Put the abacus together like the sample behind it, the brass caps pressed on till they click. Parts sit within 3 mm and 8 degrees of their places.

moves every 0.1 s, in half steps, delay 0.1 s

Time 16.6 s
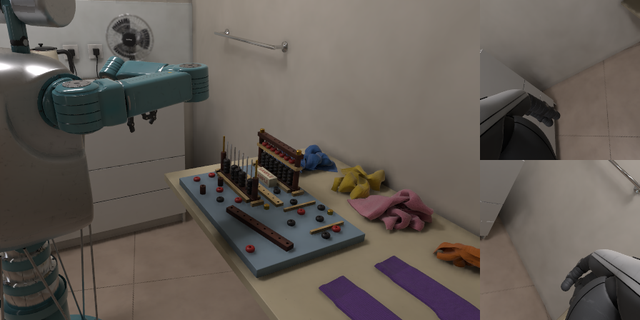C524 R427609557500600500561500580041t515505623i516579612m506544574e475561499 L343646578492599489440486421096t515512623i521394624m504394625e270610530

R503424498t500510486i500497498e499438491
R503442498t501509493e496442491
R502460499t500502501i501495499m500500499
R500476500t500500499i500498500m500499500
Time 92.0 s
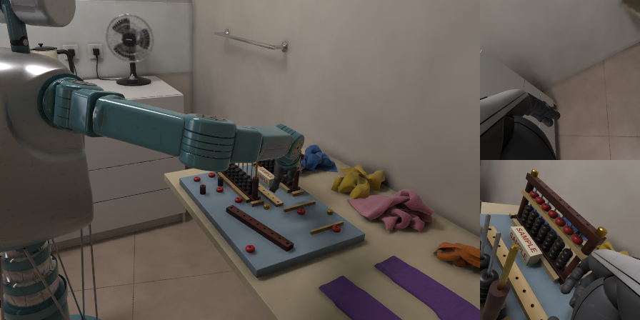C524 R538635492482598512556500583020t517522607i517572608m506543574e493568411 L343646578492599489440486421096t515512623i521394624m504394625e270610530

R499536498
R500516500
hold
hold
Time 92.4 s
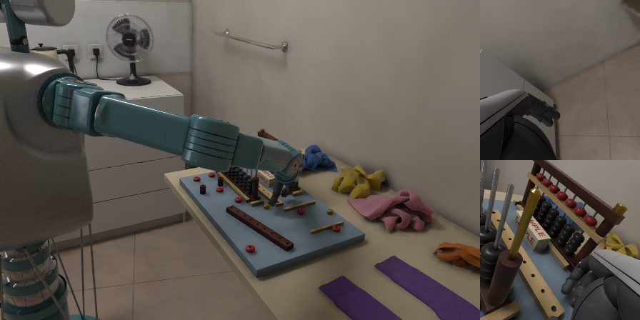C524 R538643492482598512556500583020t517522607i517572608m506543574e494569413 L343646578492599489440486421096t515512623i521394624m504394625e270610530

hold
R500506500
R498514501
R498516501
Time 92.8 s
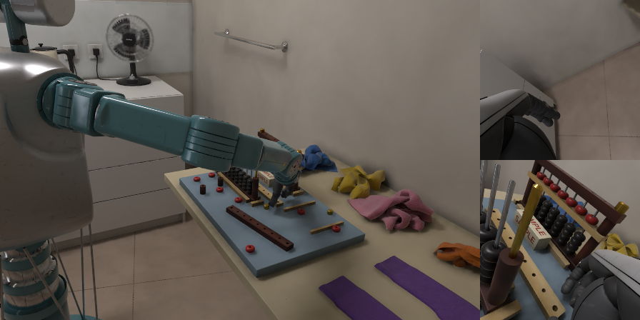C524 R538644492482598512556500583020t517522607i517572608m506543574e494569414 L343646578492599489440486421096t515512623i521394624m504394625e270610530

R500512500
R500508500
hold
R500500500
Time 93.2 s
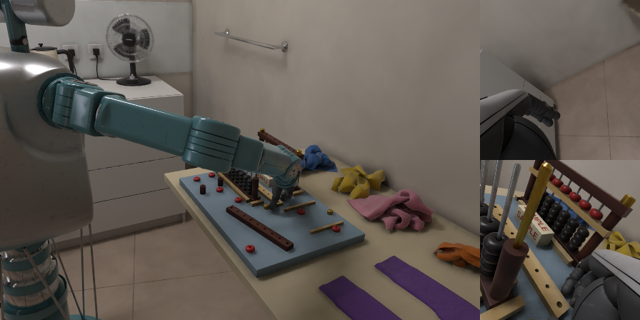C524 R537647493482598512556500583020t517522607i517572608m506543574e494570414 L343646578492599489440486421096t515512623i521394624m504394625e270610530

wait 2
Rt501506500i501494500
Rt501511500i501489500
Rt500502499i500498499
Rt499497500i500499500
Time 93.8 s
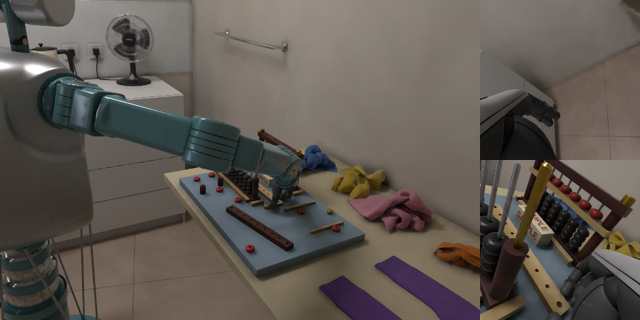C524 R538647493482598512556500583013t518527607i517567609m506543574e494570414 L343646578492599489440486421096t515512623i521394624m504394625e270610530

Rt499498499i500498498
Rt500502499i501494498m500500497
Rt500506498i501493497
Rt501506498i501494498m500500497
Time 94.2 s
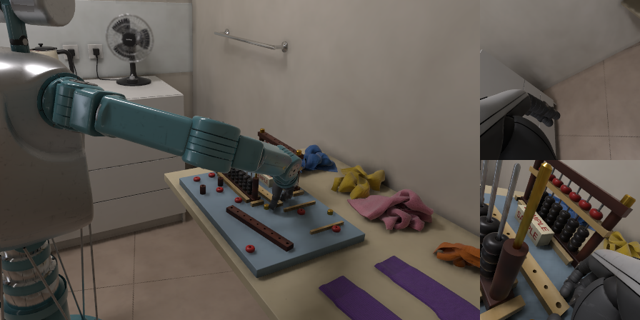C524 R538647493482598512556500583013t517525606i518565607m506543572e494570414 L343646578492599489440486421096t515512623i521394624m504394625e270610530

Rt500506498i501493498m500500497
Rm500500497
R502500499m500500497
R502496496m500500497
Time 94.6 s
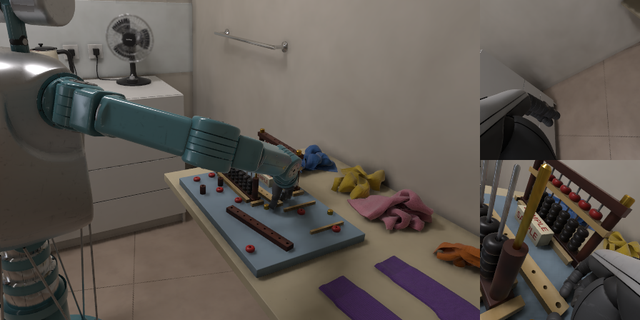C524 R537646492482598512556500583012t517526607i517565608m506543569e494570414 L343646578492599489440486421096t515512623i521394624m504394625e270610530

R505490489
R510482483m500500497
R513482474500502500500
R516490467500510500500
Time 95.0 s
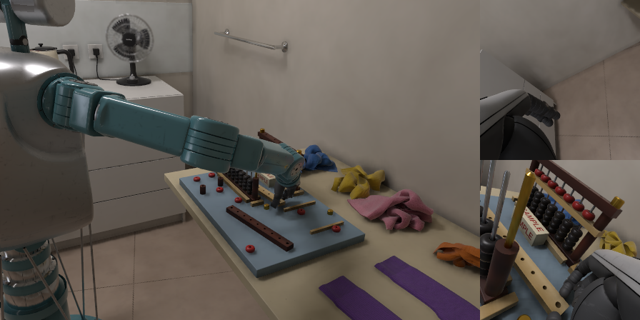C524 R539644490483598512556500583012t518527607i517565608m506543565e493570413 L343646578492599489440486421096t515512623i521394624m504394625e270610530

R519496465500520500500m500501498
R519498465500528500500
R517498466500534500500
R516498467500536500500t499506498i501492497m500501499
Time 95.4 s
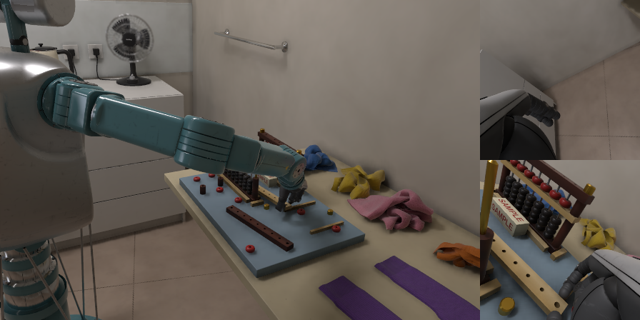C524 R543643482485598515569500572011t518528606i518564608m506544563e491568408 L343646578492599489440486421096t515512623i521394624m504394625e270610530

R517498466500532500500
R519496465500528500500
R521496461500520500500
R523494457
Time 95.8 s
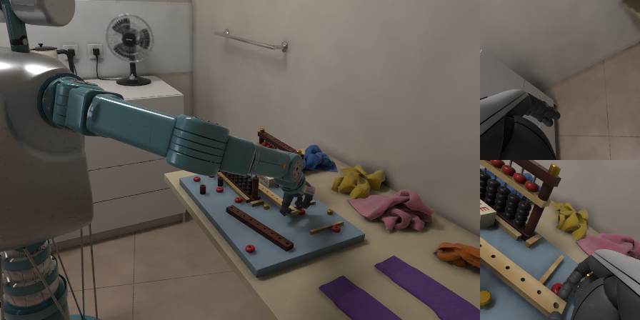C524 R547642475488598518583500555011t516528607i518563608m506545562e489567404 L343646578492599489440486421096t515512623i521394624m504394625e270610530

R523494457
R521496461
R516500471
R508506484
